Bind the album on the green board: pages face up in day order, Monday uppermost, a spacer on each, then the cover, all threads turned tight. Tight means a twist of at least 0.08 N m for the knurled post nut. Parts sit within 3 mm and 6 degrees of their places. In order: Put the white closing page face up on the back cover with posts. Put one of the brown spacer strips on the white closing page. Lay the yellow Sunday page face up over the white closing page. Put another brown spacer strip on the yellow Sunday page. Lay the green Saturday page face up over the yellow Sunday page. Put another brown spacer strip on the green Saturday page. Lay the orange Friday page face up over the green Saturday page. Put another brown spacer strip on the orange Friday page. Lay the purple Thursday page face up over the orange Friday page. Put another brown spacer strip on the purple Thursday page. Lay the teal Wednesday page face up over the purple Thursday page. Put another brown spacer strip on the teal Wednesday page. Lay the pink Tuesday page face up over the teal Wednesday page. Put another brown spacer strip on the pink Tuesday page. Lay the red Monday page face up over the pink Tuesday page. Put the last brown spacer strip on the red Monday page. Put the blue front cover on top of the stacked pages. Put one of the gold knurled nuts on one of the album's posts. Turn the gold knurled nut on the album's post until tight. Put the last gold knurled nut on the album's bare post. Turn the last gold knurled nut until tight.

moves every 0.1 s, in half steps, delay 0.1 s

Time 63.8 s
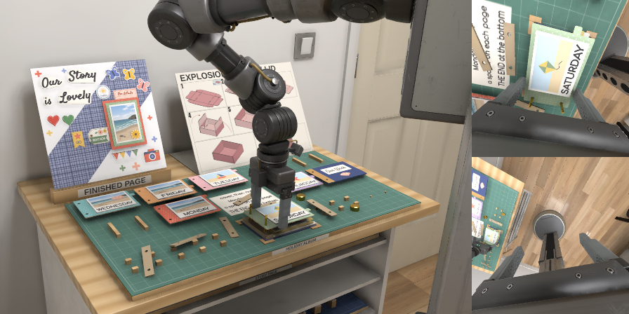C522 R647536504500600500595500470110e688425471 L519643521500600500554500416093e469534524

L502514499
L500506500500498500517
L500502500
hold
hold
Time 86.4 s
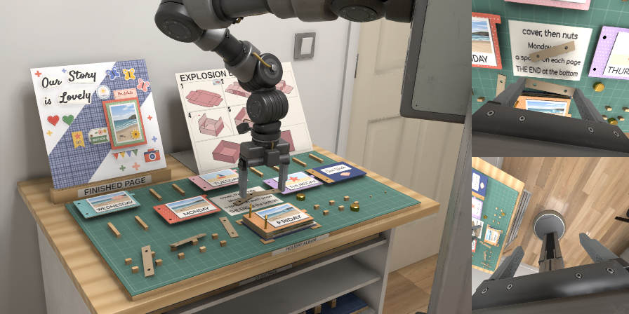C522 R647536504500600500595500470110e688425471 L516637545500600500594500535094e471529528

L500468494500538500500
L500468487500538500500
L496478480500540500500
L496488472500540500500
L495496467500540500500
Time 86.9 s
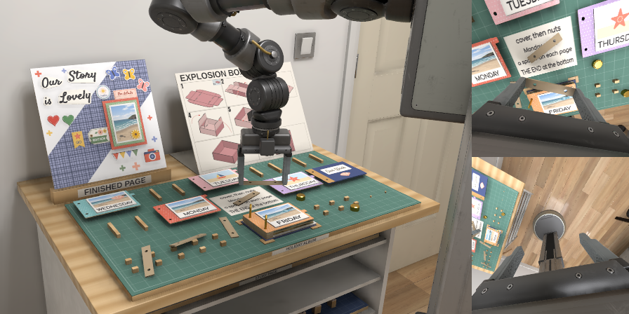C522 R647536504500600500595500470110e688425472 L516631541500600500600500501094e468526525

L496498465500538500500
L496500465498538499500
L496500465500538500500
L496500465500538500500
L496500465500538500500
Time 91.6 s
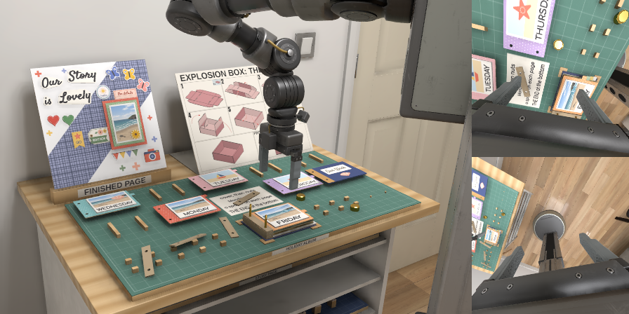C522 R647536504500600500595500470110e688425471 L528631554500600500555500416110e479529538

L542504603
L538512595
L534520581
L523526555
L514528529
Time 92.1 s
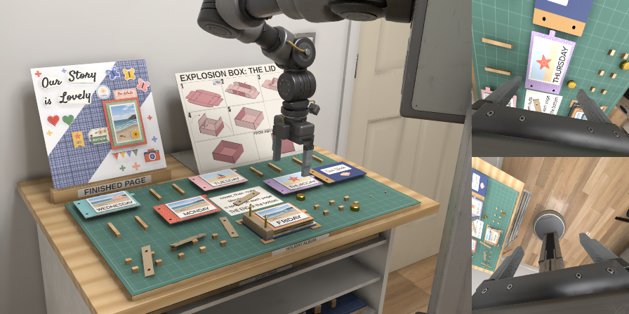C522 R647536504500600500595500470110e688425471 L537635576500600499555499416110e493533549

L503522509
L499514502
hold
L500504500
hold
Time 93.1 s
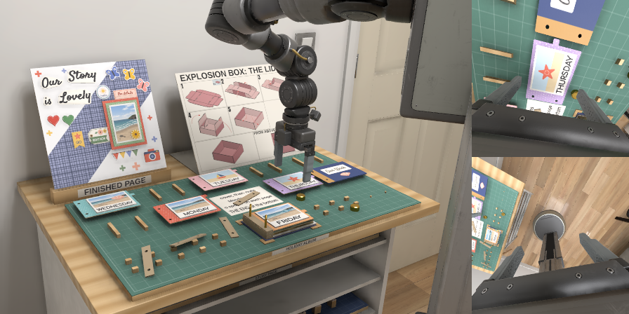C522 R647536504500600500595500470110e688425471 L537640577500600500554500416110e495536550

L499536504
L499530502
L500520500
L500510500
hold
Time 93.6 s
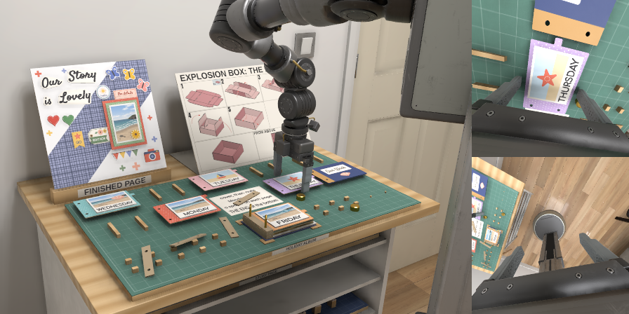C522 R647536504500600500595500470110e688425471 L537647578500600500554500416110e498540550

hold
L500498500500500500478
hold
hold
hold
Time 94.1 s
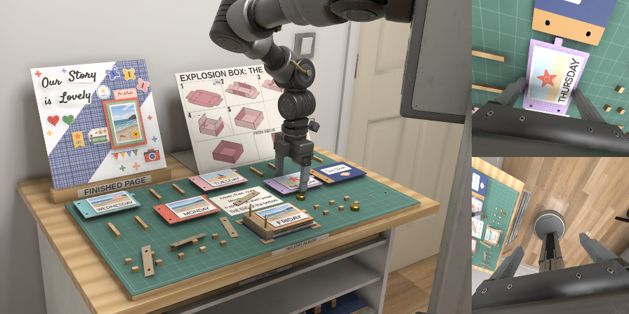C522 R647536504500600500595500470110e688425471 L537646578500600500554500416093e497540550

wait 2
L500488500
L499474498
L499450491e480466498
L495436482e471458493
L489436459e461460484
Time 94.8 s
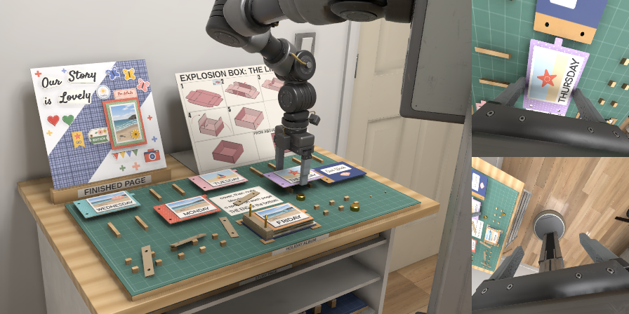C522 R647536504500600500595500470110e688425471 L536638576500600500554500416093e494534549

L486450437
L480470414
L476486401
L473496391
L473500391
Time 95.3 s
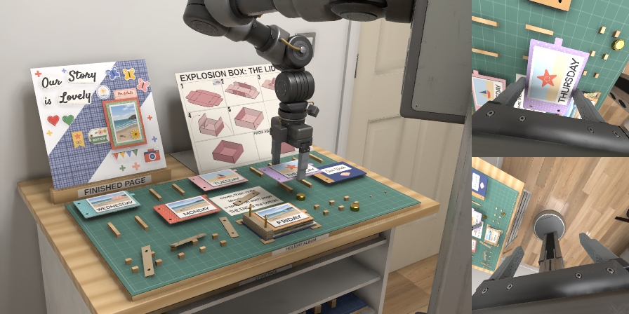C522 R647536504500600500595500470110e688425471 L531630555500600500554500416093e481530540

L473500389
L473502391
L474502400
L479504412
L484510435
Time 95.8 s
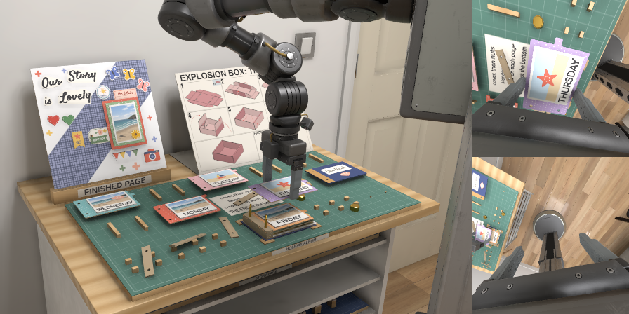C522 R647536504500600500595500470110e688425471 L524631529500600500554500416093e471530528

L489516459
L497516482
L500514494
hold
hold
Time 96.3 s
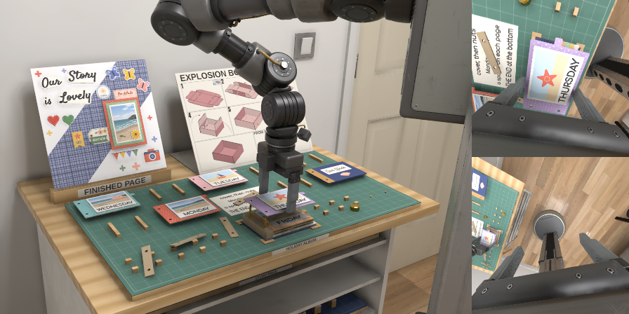C522 R647536504500600500595500470110e688425471 L523634523500600500554500416093e470532526

hold
L500502500500498500500
L502506501e502498507
L502510501
L499512502
L498518499
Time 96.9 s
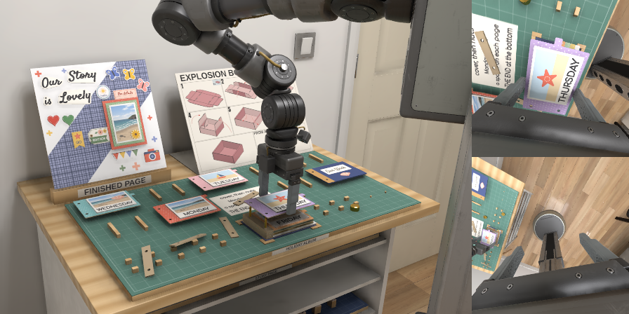C522 R647536504500600500595500470110e688425471 L523636524500600500554500416093e471532527

L498524499
L501528498
L501528498
L502520501
L502512501500498500517
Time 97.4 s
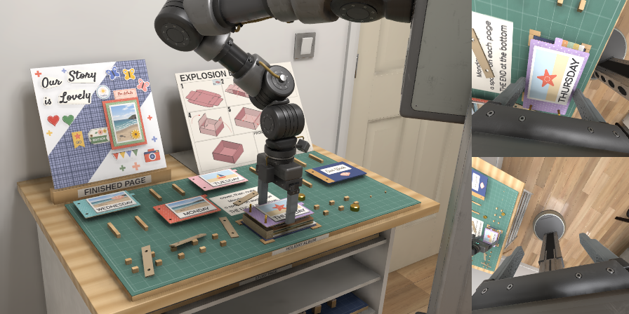C522 R647536504500600500595500470110e688425471 L523642523500600500554500416093e472536527

hold
hold
hold
L500500500
hold
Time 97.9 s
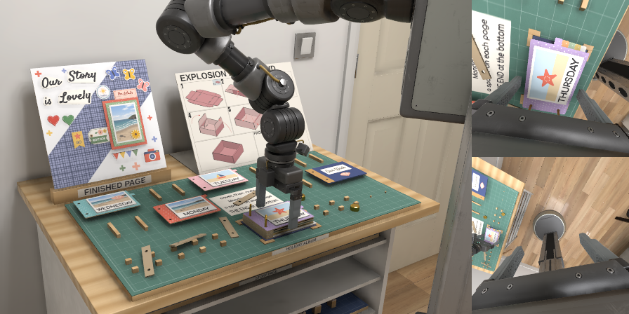C522 R647536504500600500595500470110e688425471 L523643524500600500555500417110e472536527

hold
L500486500
L500474500
L500468500500488500500
L498468499500474500500
L499468504500464500500
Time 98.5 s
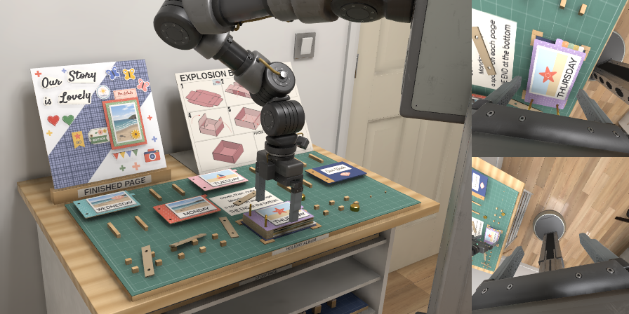C522 R647536504500600500595500470110e688425471 L523637524500600500562500421110e471533526

L496470507500462500500
L494472513500460500500
L491478516500460500500
L489486522500460500500
L486492527500460500500
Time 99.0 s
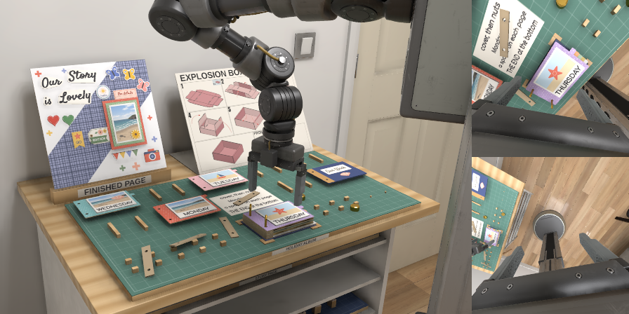C522 R647536504500600500595500470110e688425471 L521631527500600500585500447110e468529525

L487496528500460500500
L485500529500460500500
L485500529500460500500
L486500527500460500500
L486500527500460500500
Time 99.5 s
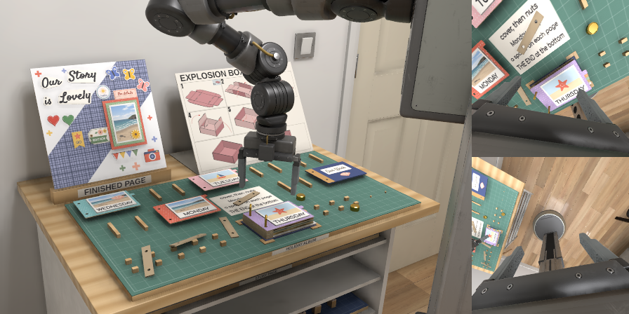C522 R647536504500600500595500470110e688425471 L518631534500600500598499481110e467527523

L486500527500460500500
L487498528500460500500e501490504
L487500528499460502500
L487500529499460502500
L486502527500460500500
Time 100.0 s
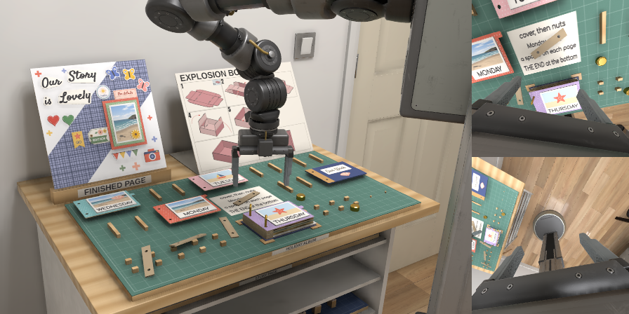C522 R647536504500600500595500470110e688425471 L514631541500600499599500517110e467525524

L486500527502460501500
L486502527502460501500
L486502527500460500500
L486504527500460500500
L487506528500460500500
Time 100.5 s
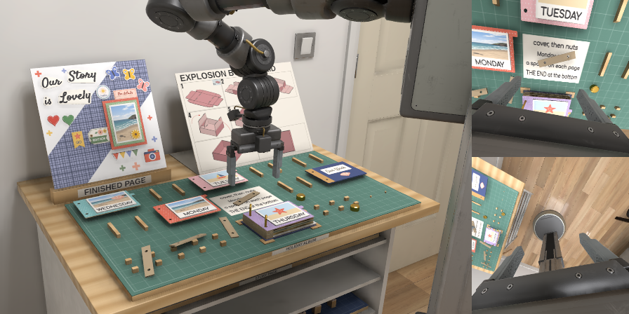C522 R647536504500600500595500470110e688425471 L510631548500600500586500550110e467525524

L488508526500460500500
L486510525500462500500
L487514523500460500500
L490520518500462500500
L493522515500464500500
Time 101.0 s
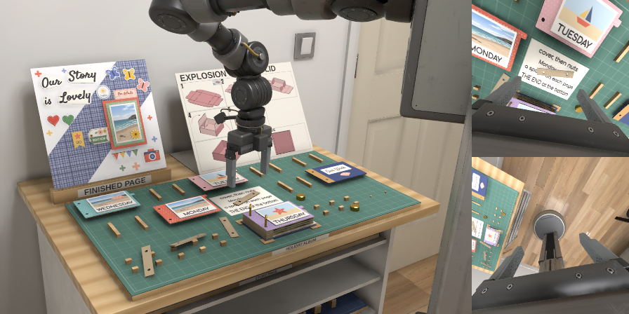C522 R647536504500600500595500470110e688425471 L507635555500600500564500577110e469527526

L496520507500474500500
L499514502500486500500
L500508500
hold
hold
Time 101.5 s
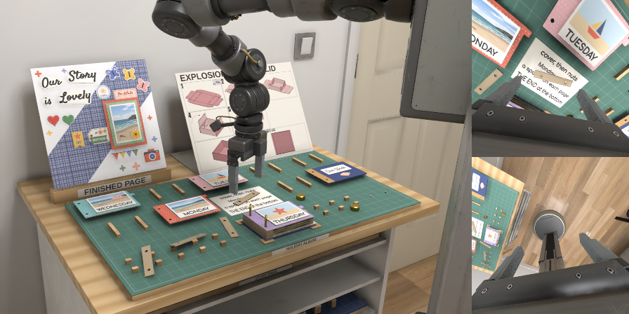C522 R647536504500600500595500470110e688425471 L507638556501600500554500584110e470529527

hold
L501512502500502500500
L503524505500506500500
L504540507500510500500
L505546510502510501500e521522521
L504538507502506501500
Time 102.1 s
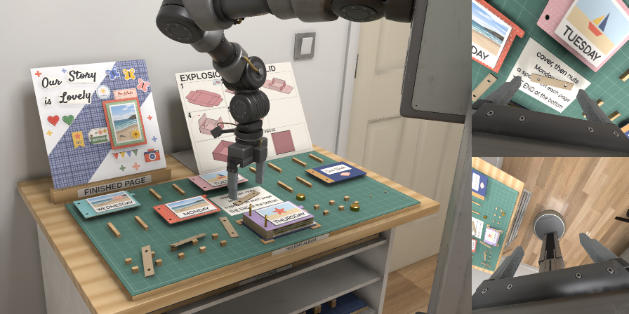C522 R647536504500600500595500470110e688425471 L507645557500600500558500581110e473532530

L501524502
hold
L501502498
hold
L500500500500500500478
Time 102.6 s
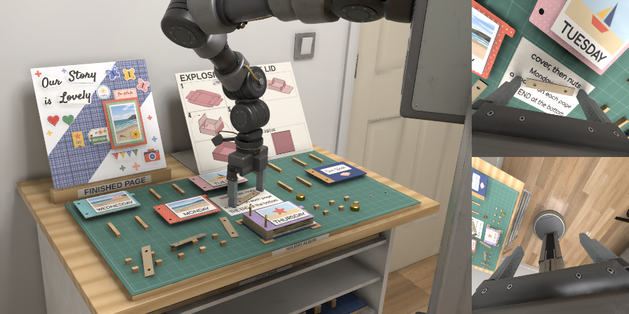C522 R647536504500600500595500470110e688425471 L507648557500600500559499581110e474534531

hold
hold
hold
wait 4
L500488500
L500474500500502500500
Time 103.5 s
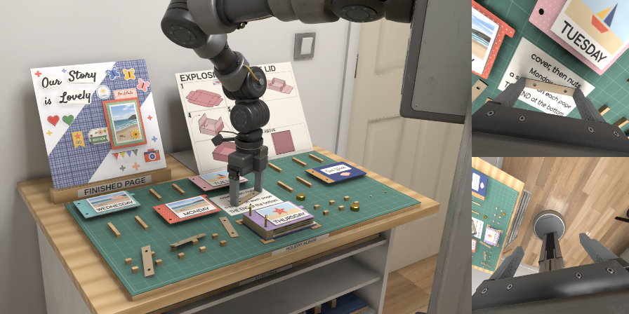C522 R647536504500600500595500470110e688425471 L507648557500600500559500581094e474534530

L501464498500512500500
L501462498500524500500
L502464494500534500500
L502464492500538500500
L502466488499538502500
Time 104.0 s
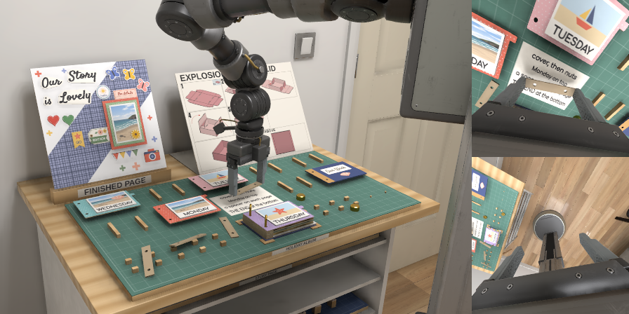C522 R647536504500600500595500470110e688425471 L507640557500600501573499569094e471529528

L503468484500538500500
L505474478498540499500
L504476474500540500500
L504480472500540500500
L503484470500538500500
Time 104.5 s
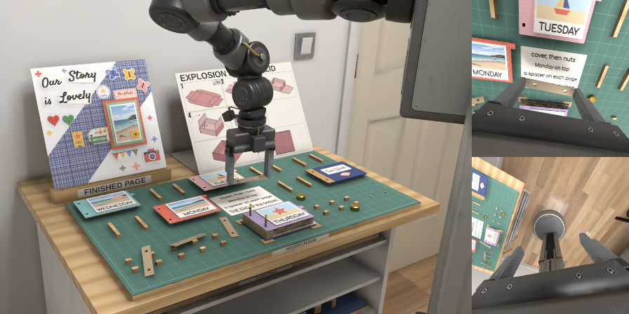C522 R647536504500600500595500470110e688425471 L508632552500600500592500540094e467525524

L504490466500538500500
L505494464500540500500
L505498464498540499500
L506500466498538499500
L505500464500538500500
